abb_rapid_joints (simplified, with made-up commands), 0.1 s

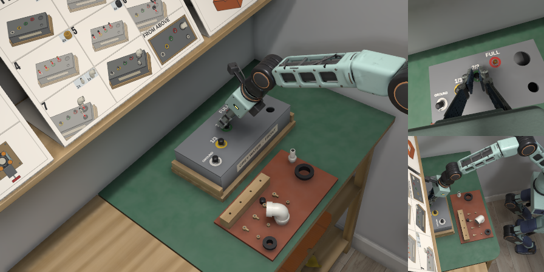R joints -17 36 4 79 -3 33 1, 707 244 925, 50 19 -85, 36 -93 0, 16. Torso joints 229. Base. Camera -160 704 1871, 64 -28 -71, -49 -87 -10
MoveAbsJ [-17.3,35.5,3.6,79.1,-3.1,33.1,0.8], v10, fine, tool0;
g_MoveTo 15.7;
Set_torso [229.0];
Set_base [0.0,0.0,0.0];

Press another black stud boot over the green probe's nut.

MoveAbsJ [-17.4,35.7,3.5,78.6,-3.2,33.9,0.9], v20, fine, tool0;
g_MoveTo 25.9;
Set_base [-0.1,0.0,0.0];
